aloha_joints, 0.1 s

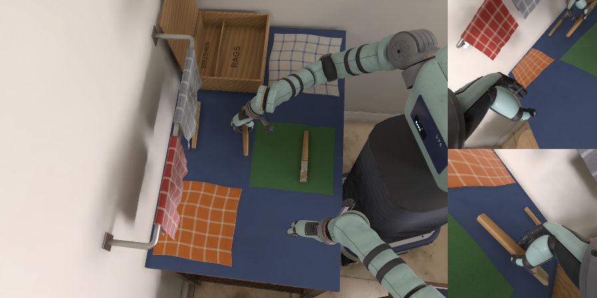R joints 33 32 -13 99 55 -108 72, 548 -274 56, -11 4 -99, 97 -23 -11, 16, tips 13 23 104, 18 52 106, 3 53 105. L joints 105 71 -100 125 -137 57 -124, 478 139 193, 0 0 -100, -93 37 0, 32, tips 13 -17 105, 18 -61 105, 3 -62 106. Torso joints 234. Base. Camera 645 332 1364, -1 -39 -92, -97 23 -9
[1.835, 1.233, -1.744, 2.190, -2.390, 1.001, -2.159, 0.39, 0.013, -0.017, 0.105, 0.018, -0.061, 0.105, 0.003, -0.062, 0.106, 0.581, 0.564, -0.219, 1.726, 0.966, -1.891, 1.252, 0.20, 0.013, 0.023, 0.104, 0.018, 0.052, 0.106, 0.003, 0.053, 0.105, 0.234, 0.000, 0.000, 0.000]

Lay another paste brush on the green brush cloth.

[1.835, 1.233, -1.744, 2.190, -2.391, 1.001, -2.159, 0.39, 0.013, -0.017, 0.105, 0.018, -0.061, 0.105, 0.003, -0.061, 0.106, 0.553, 0.533, -0.242, 1.821, 1.025, -2.044, 1.393, 0.02, 0.014, 0.034, 0.101, 0.018, 0.045, 0.104, 0.004, 0.049, 0.104, 0.234, 0.000, 0.000, 0.000]
